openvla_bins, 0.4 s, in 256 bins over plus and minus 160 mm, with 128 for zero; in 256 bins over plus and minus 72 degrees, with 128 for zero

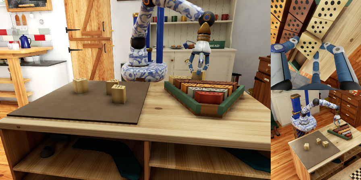R 306 -88 850, -13 98 13, 24 -9 97, 45, tips 0 -56 147, 15 10 147, -16 10 147. Base. Camera 285, -2 -95 -30

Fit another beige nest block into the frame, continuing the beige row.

128 132 129 131 128 128 55 128 128 128 128 128 128 128 128 128 128 128 128
